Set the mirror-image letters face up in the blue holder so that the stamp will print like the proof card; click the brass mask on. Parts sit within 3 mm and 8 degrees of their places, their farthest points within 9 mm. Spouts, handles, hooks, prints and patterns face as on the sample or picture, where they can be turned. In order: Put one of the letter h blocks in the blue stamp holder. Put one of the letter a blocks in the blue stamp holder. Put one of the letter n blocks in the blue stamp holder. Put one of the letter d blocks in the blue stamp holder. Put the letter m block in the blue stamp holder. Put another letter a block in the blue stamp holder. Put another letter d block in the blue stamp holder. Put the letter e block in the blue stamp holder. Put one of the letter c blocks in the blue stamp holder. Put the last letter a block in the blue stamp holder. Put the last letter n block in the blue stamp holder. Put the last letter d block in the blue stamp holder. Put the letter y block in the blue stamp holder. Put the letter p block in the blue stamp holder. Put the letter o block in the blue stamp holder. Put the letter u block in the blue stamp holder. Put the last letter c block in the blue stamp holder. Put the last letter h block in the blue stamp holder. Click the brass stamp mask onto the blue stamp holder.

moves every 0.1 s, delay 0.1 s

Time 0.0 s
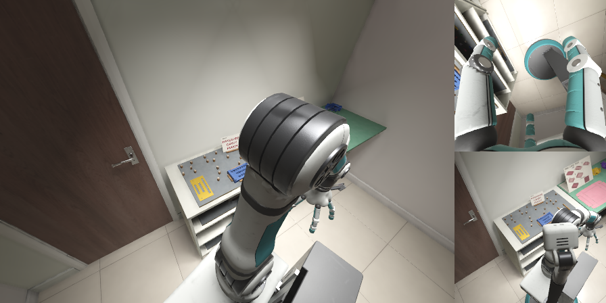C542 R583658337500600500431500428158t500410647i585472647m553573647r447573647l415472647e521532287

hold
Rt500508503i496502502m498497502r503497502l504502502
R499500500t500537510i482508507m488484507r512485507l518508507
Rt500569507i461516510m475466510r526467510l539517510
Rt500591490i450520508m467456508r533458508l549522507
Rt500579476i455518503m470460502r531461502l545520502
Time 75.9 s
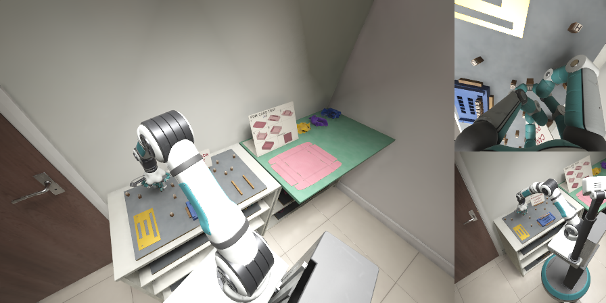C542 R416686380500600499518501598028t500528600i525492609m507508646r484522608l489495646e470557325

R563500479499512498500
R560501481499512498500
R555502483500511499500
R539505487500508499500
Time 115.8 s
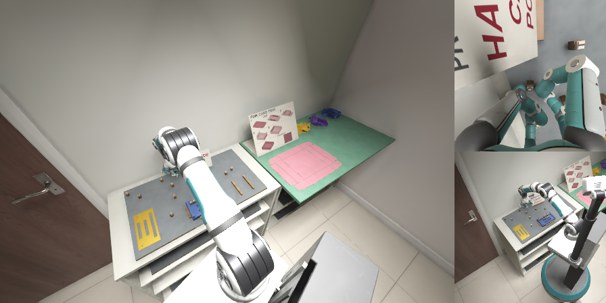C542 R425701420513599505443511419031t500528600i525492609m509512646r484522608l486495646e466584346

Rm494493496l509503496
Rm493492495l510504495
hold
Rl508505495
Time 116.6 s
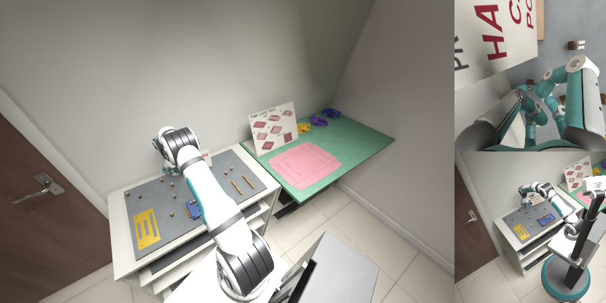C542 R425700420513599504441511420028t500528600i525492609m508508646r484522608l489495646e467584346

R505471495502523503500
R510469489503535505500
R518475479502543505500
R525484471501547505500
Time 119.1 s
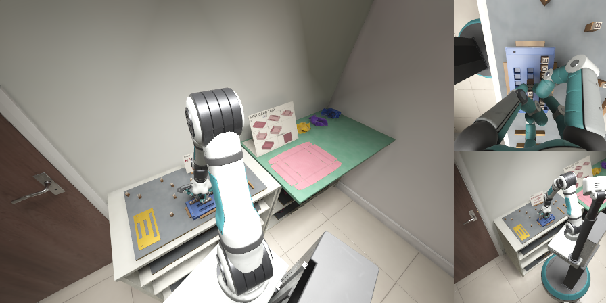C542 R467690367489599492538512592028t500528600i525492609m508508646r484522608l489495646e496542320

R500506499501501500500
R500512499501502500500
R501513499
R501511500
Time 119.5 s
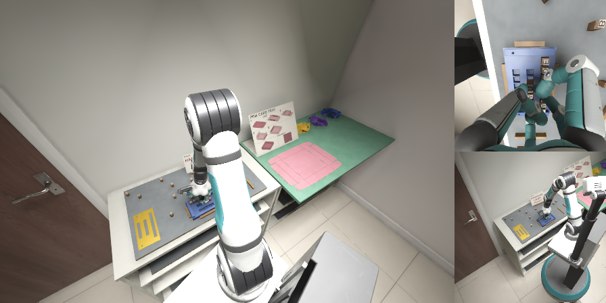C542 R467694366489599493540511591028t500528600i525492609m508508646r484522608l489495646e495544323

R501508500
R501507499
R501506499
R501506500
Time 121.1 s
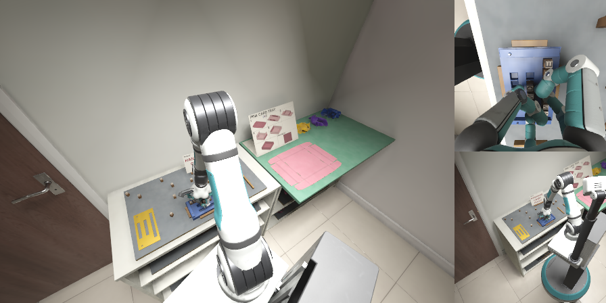C542 R467698367489599493540511591031t500528600i525492609m510512643r484522608l482493646e493546326

Rm505509505
Rm504506504
R500501500m503503503
Rm502500502
Rm502499502
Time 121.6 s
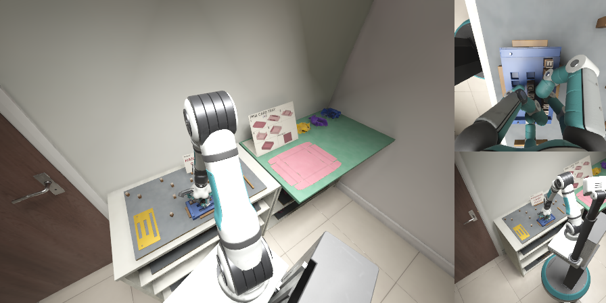C542 R467698367489599493540511591032t500528600i525492609m510513645r484522608l483493645e493546326

Rm502498502
Rm503500502
Rm504503503
Rm505507503
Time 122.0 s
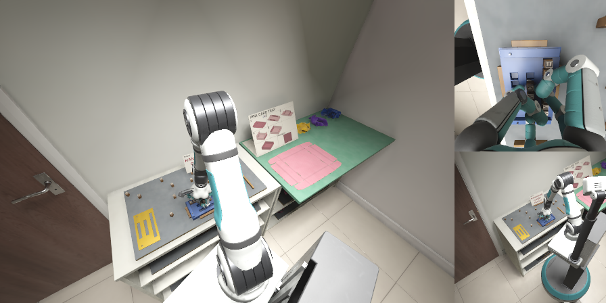C542 R467698367489599493540511591030t500528600i525492609m511510645r484522608l483493645e493546326

R501499500m505509503
R501491501m503509502
R502480504500501499500m502509501
R512476518501502499500m500505500
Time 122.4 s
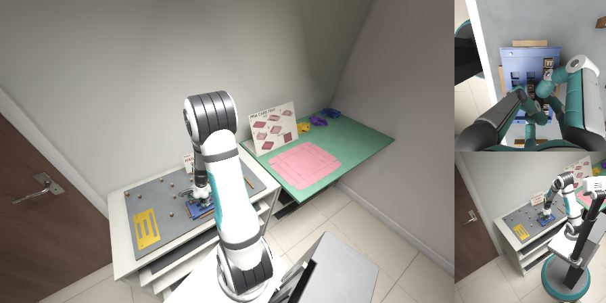C542 R467696367489599493540511591035t500528600i525492609m513516647r484522608l483493645e495544324

R524479535501503498500m498499499l500501501
R533487549501504497500m498496500
R536495556501505497500
R537499558501505497500
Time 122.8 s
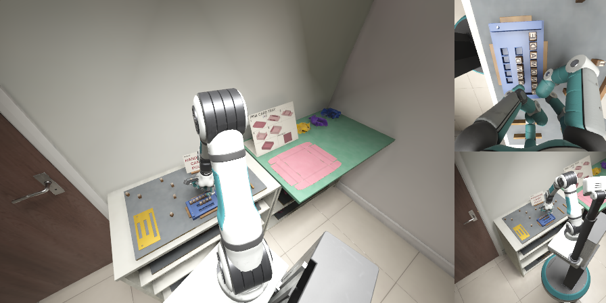C542 R477688383492600495545508589034t500528600i525492609m512517647r484522608l483493646e500546328

R537500558501505497500l500501500
R537500557502505496500
R537500557502505496500
R537501556502505497500
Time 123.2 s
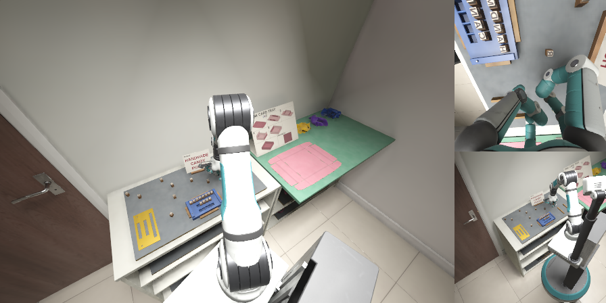C542 R491689405495600496551506586033t500528600i525492609m511515647r484522608l483494646e504553337

R536505555502505497500
R528516543502504497500
R517527526502503498500
R507527511
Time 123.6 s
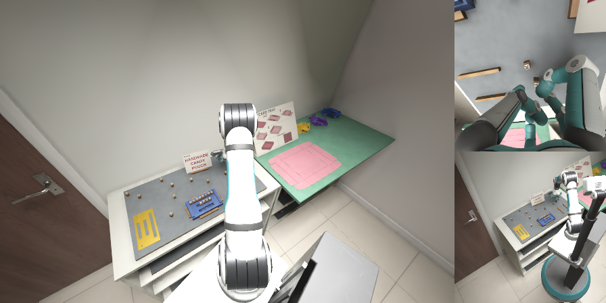C542 R506694429499600498557502582033t500528600i525492609m511515647r484522608l483494646e510568352

R502519503502501499500
R500509499
hold
hold
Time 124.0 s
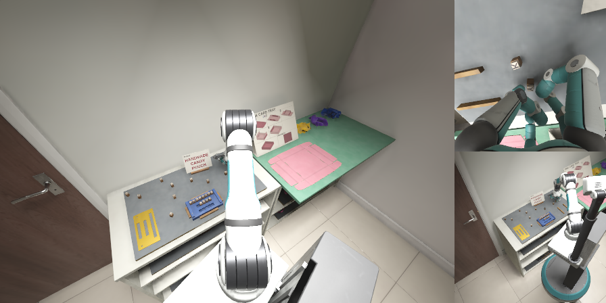C542 R507701431500600499558500581033t500528600i525492609m511515647r484522608l483494646e510571354

hold
hold
R500499499
hold
R500499498
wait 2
Rm497496500l506502500
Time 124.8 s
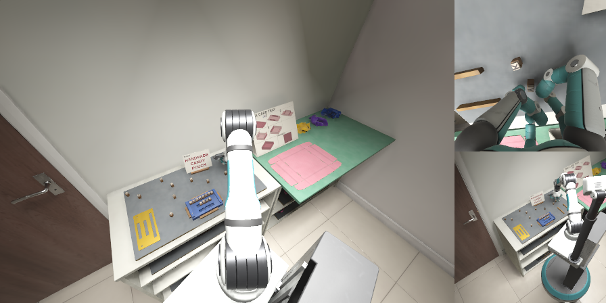C542 R507701431500600500558500581033t500528600i525492609m511515647r484522608l483494646e510571354

Rm495493498l507502498
Rm495493497l508503498
Rm494492496l509503496
Rm493492495l509503496
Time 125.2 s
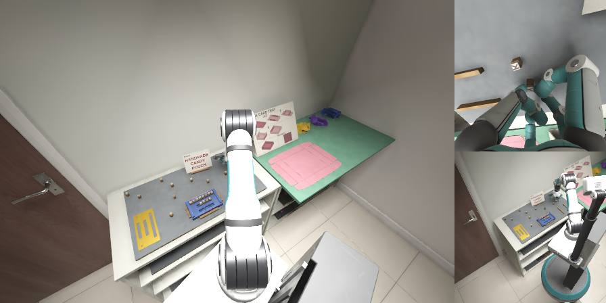C542 R507701431500600500558500581029t500528600i525492609m508510646r484522608l488496646e510571354

hold
Rl507504496
Rl507505496
hold
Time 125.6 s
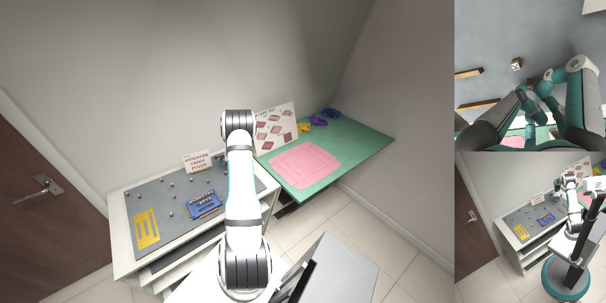C542 R507701431500600500558500581028t500528600i525492609m508509646r484522608l489495646e510571354

hold
R499488499
R498476497500499500500
R491466485500498500500
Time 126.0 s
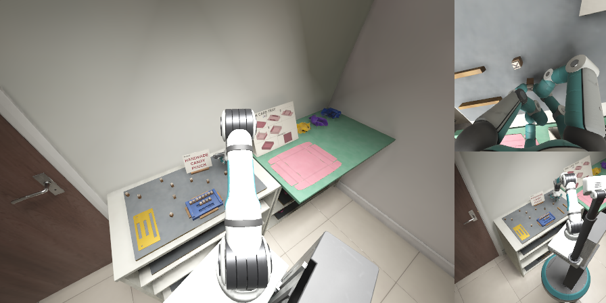C542 R507696430500600500558500582028t500528600i525492609m508509646r484522608l489495646e510568352

R482466471499497500500
R472476458500496500500
R466489449500495500500
R463497444499495500500
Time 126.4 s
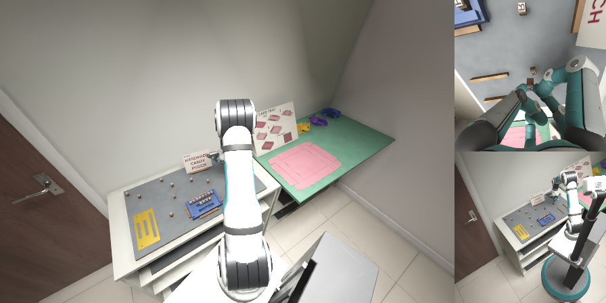C542 R496687414500600500553500585029t500528600i525492609m508509646r484522608l489495646e505555340

R463499444499496500500
R463499444499496500500
R464499444499496500500
R464499445499496500500
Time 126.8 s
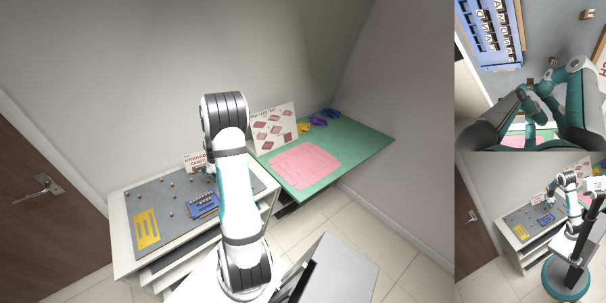C542 R480687391501600499548500588028t500528600i525492609m508509646r484522608l489495646e499546328

R464499445499496500500
R466500448499496500500
R470502454499496501500
R479506468
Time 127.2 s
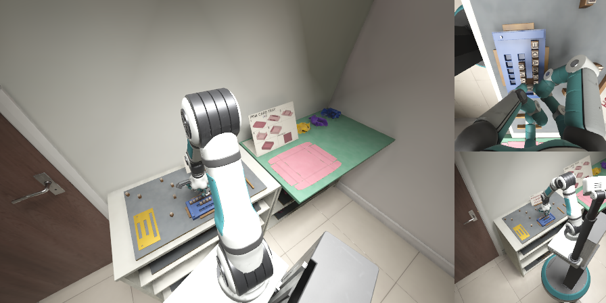C542 R468687371502600499543500590029t500528600i525492609m508509646r484522608l489495646e494542319

R489509482499499501500
R496506493
hold
R501500500500500500500
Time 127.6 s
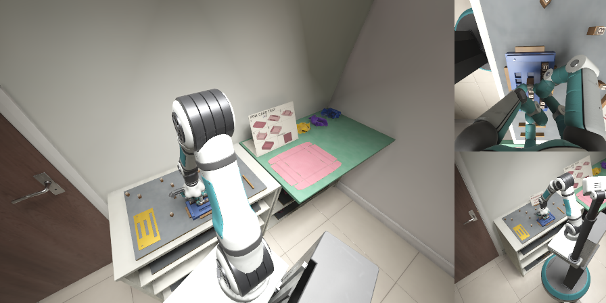C542 R463690364501600498542501591028t500528600i525492609m508509646r484522608l489495646e491542317

hold
hold
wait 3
R502499500
hold
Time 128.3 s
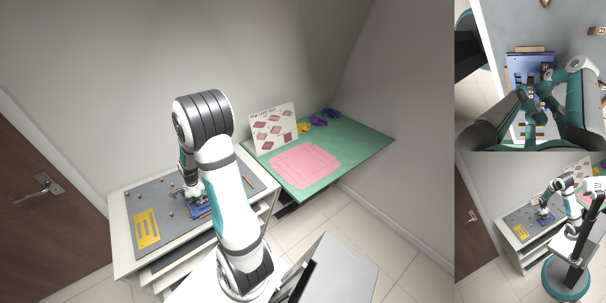C542 R463690364502600498542501591029t500528600i525492609m508509646r484522608l489495646e491542317

hold
hold
R501506500
R501512500499501499500
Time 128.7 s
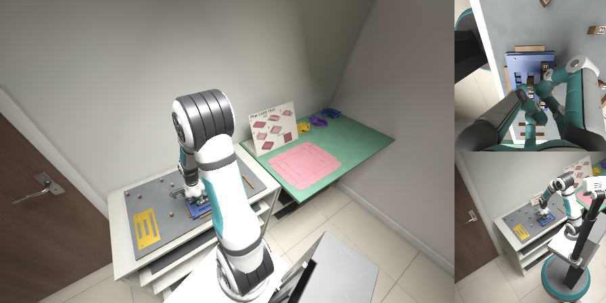C542 R463690364501600498542501591028t500528600i525492609m508509646r484522608l489495646e491542317

R501513500
R501511500
R501509500
R501507500
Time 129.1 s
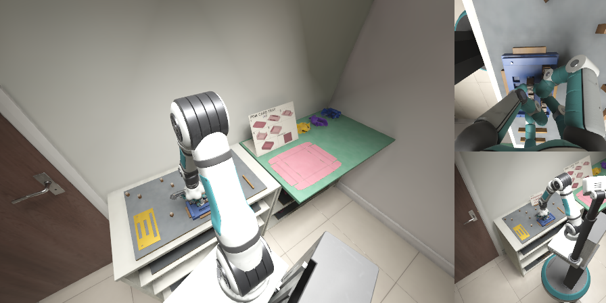C542 R463696364503600497542501591029t500528600i525492609m508509646r484522608l489495646e488545322

R501506500
R501506499
hold
hold
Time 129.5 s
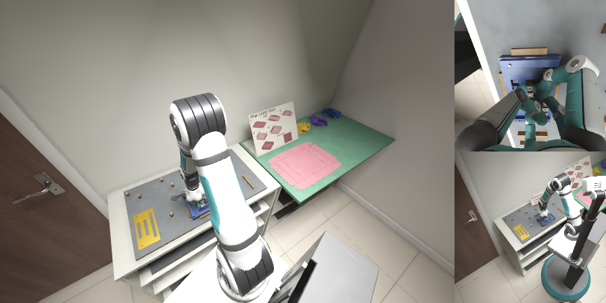C542 R463698364503600497542501591028t500528600i525492609m508508646r484522608l489495646e487547324

hold
R501500500500501500500
hold
hold
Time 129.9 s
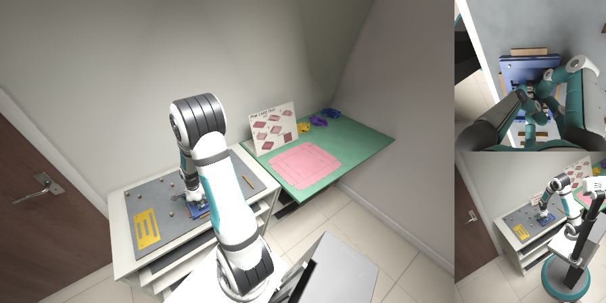C542 R463699364503600497543501590028t500528600i525492609m508508646r484522608l489495646e487547324

Rm504505500l494498500
hold
Rl494498500
Rm503505500l494498500
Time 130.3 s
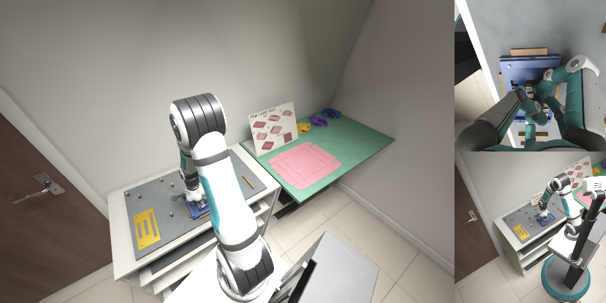C542 R463698364503600497543501590029t500528600i525492609m509509644r484522608l484493646e487547324

Rm503505500l498499500
Rm503506500
Rm505507502l501501500
Rm507509504
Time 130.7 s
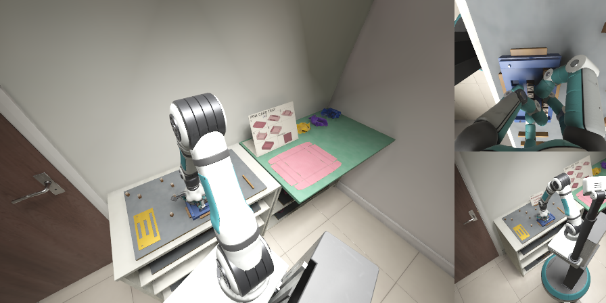C542 R463698364503600497543501590031t500528600i525492609m509512642r484522608l482493646e487547324

Rm509510505l501501500
Rm509508505l501500500
Rm509506505
Rm508504504
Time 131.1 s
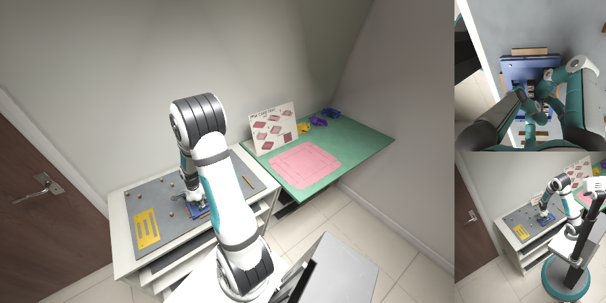C542 R463698364502600498543501590033t500528600i525492609m511514643r484522608l483493646e487547324

R500501501m507502504
Rm506502503
Rm506502503
Rm505504504
R500494500500499500500m505505504
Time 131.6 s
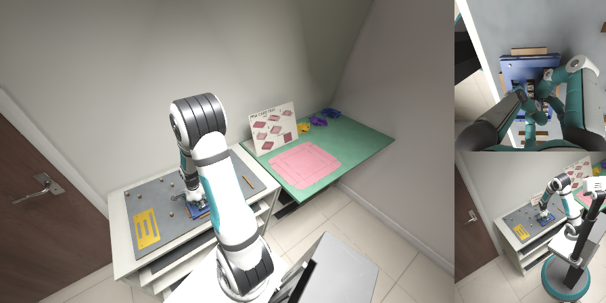C542 R463698365502600498543501590032t500528600i525492609m512511643r484522608l483493646e487546323

R498483500m504507504
R484477503500496500500m503509504
R464477506499493500500m498502501
R446484509499490500500m496498499l500501500
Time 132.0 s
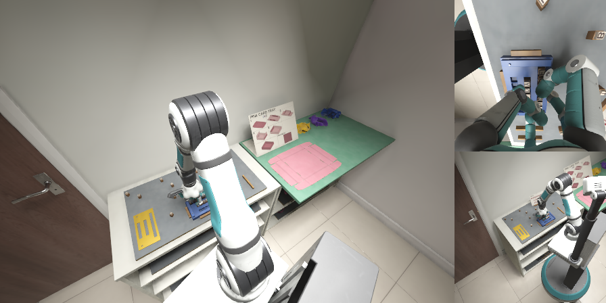C542 R458691365503600498539501592037t500528600i525492609m516519648r484522608l483493646e488544320

R437493511500489501500m496495498
R434499511500488501500m497496499l500501501
R434500511500488501500
R434499511500489502500m499499500
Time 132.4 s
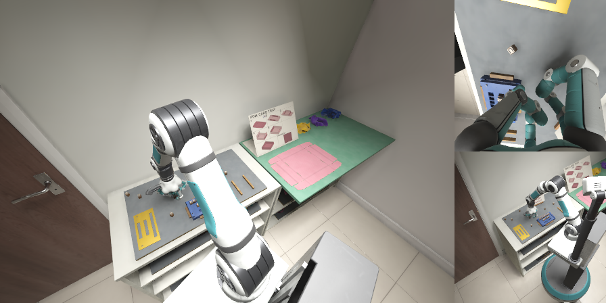C542 R428689371503600498522501598033t500528600i525492609m512515647r484522608l483494647e474551321

R435499511501489502500
R435499511501488502500
R434499511500488501500
R434499512500489501500
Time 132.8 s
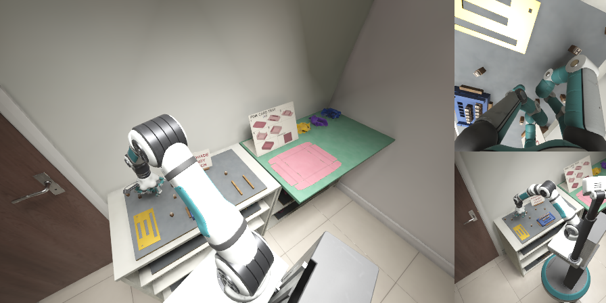C542 R403689375502600499507501600033t500528600i525492609m511515647r484522608l483494647e464560323

R434499512501489502500
R440500511501489502500
R449502509500491502500
R455504508500492501500
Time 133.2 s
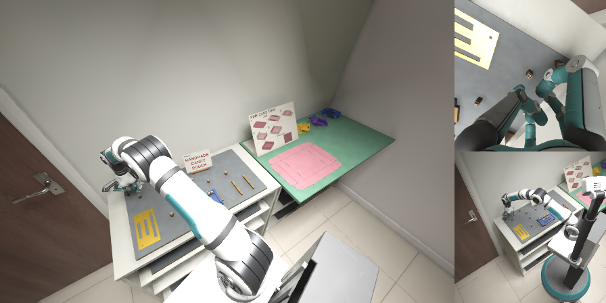C542 R373689379501600499489501599033t500528600i525492609m511515647r484522608l483494647e448582327

R465512507501493501500
R474524505501493502500
R486526503501495502500
R496520502
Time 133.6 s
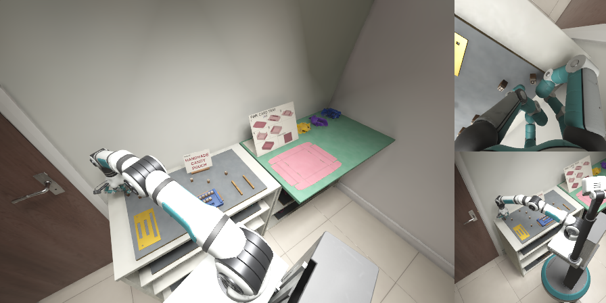C542 R362698381501600500479501598033t500528600i525492609m511515647r484522608l483494647e442601328

R501510501
hold
R501499500500500500500
hold
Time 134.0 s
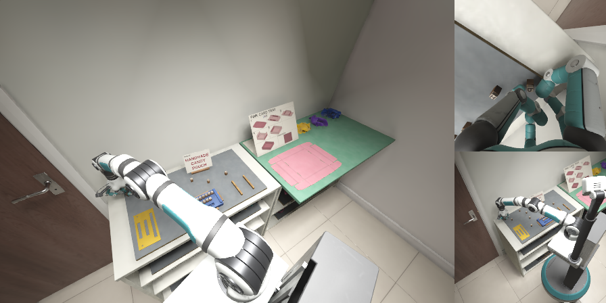C542 R361701382500600500479500598033t500528600i525492609m511515647r484522608l483494647e441603329

hold
hold
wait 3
R503498500
hold
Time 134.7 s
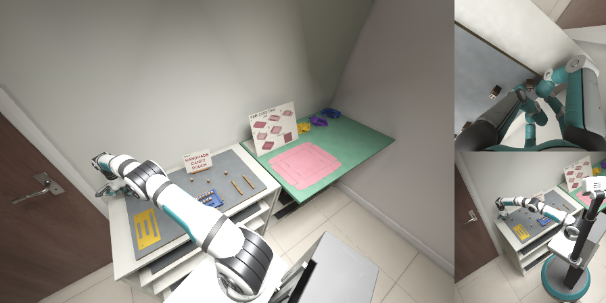C542 R361701382500600500479500598033t500528600i525492609m511515647r484522608l483494647e441603329

hold
hold
Rm496495500l506502499
Rm495494498l508503497
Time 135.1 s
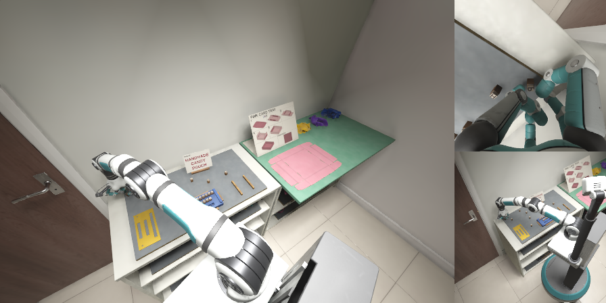C542 R361701382500600500479500598033t500528600i525492609m511514647r484522608l484494647e441603329

Rm495493497l509503497
Rm494492496l509503496
Rm494492495l509504496
Rm493493495
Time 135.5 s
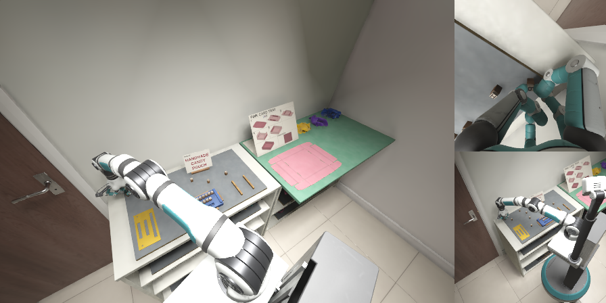C542 R361701382500600500479500598029t500528600i525492609m508509646r484522608l490495646e441603329

hold
hold
hold
R501489500500498500500l508505495
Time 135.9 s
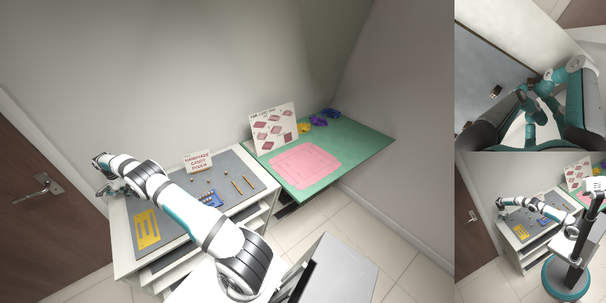C542 R361701382500600500479500598029t500528600i525492609m508509646r484522608l490495646e441603329

R503477499500493500500
R514467498500484501500
R528466497500476501500
R540475496500472500500
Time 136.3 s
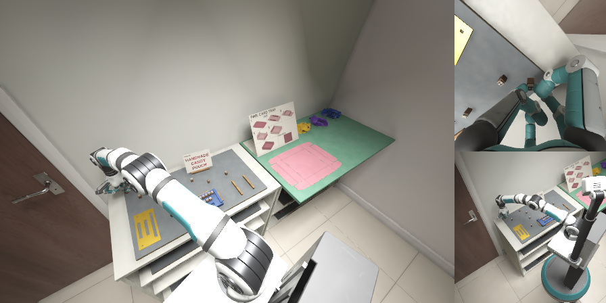C542 R367689381499600500459499591029t500528600i525492609m508509646r484522608l490495646e446588327

R547488494499472500500
R553496493499471500500
R558498493500468500500
R561499492500467499500
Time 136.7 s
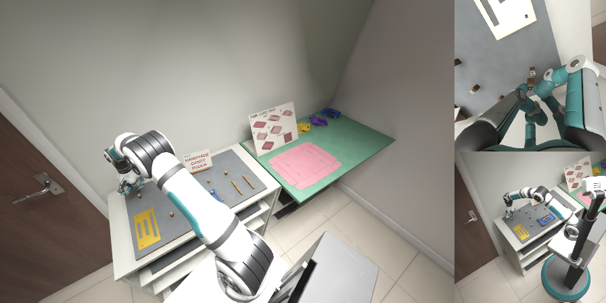C542 R388686379499600500424499565029t500528600i525492609m508509646r484522608l490495646e457569325

R562499492500466499500
R562499493500466500500
R561499493500466500500
R561499492500466500500
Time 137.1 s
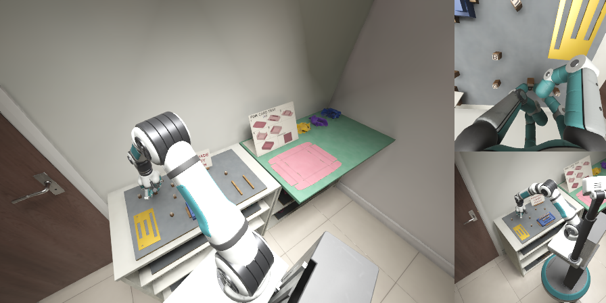C542 R414686376498600499402498520029t500528600i525492609m508509646r484522608l490495646e469555323

R561499492500466500500
R561499492500467500500
R561500493500467499500
R561500493500466499500
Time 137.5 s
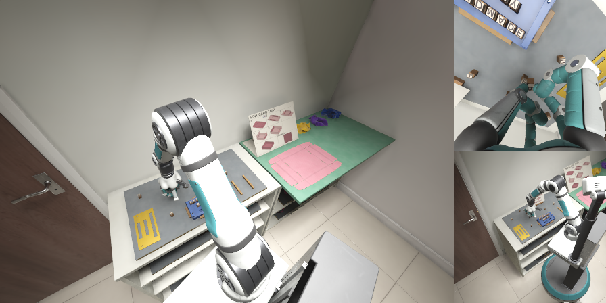C542 R436686373498600499403498477029t500528600i525492609m508509646r484522608l490495646e479549321

R561499492500466500500
R561499492501466500500
R561499492501466500500
R557500493500468500500
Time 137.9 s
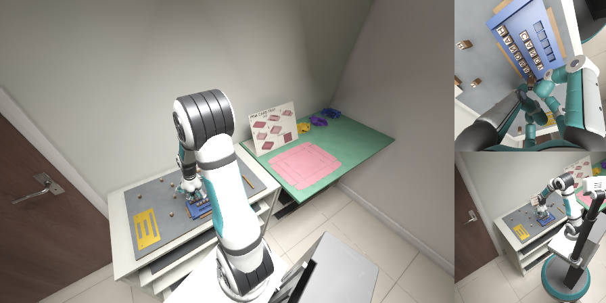C542 R462686370498600499425498433029t500528600i525492609m508509646r484522608l490495646e491542318

R553502494500470500500
R541505495500476500500
R525508497501485499500
R511507498501492499500
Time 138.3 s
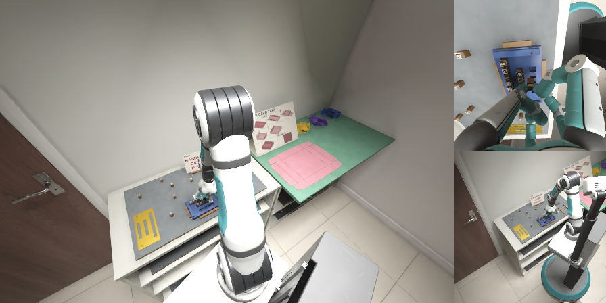C542 R482688367497600498458497409029t500528600i525492609m508509646r484522608l490495646e501540317

R504504499
hold
hold
hold
hold
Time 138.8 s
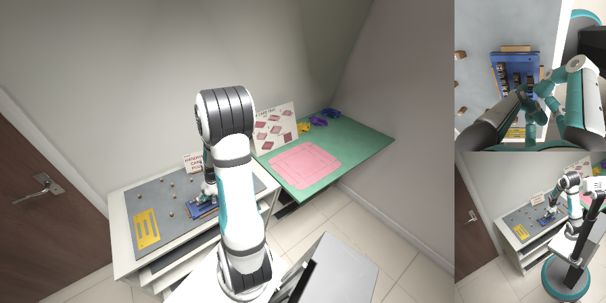C542 R483690367498600499460498408029t500528600i525492609m508509646r484522608l490495646e501540318

hold
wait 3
R500500499
hold
hold
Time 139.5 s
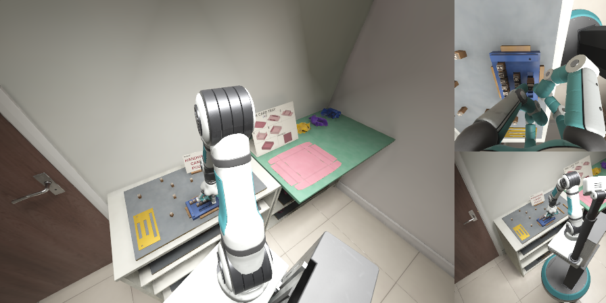C542 R483690367498600499460498408029t500528600i525492609m508509646r484522608l490495646e501540318

R500499500
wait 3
R501506500
R501512500501499500500
R500513500
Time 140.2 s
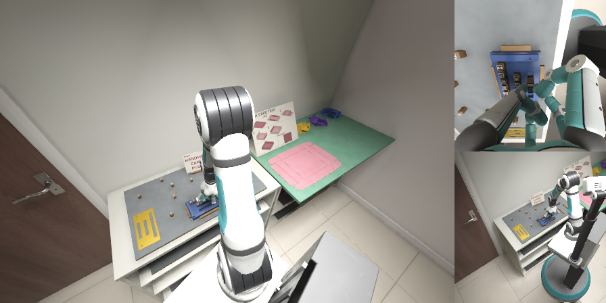C542 R483691367498600499460498408029t500528600i525492609m508509646r484522608l490495646e500541320

R500510499
R501508499
R501507499
R501507500
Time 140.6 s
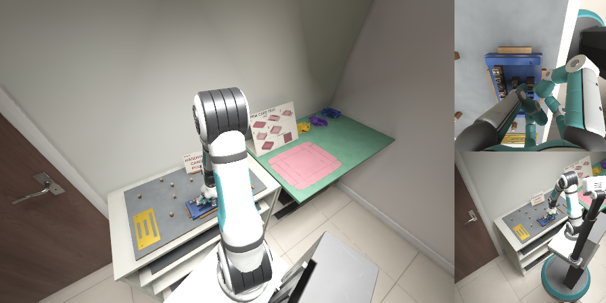C542 R483696367498600499461499408029t500528600i525492609m508509646r484522608l490495646e499543323

R501506500
R501503499
hold
hold
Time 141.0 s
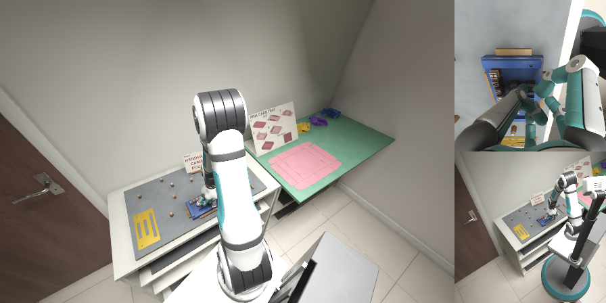C542 R483698367498600499461499408029t500528600i525492609m508509646r484522608l490495646e498544325

hold
hold
Rm504505500l494498500
hold
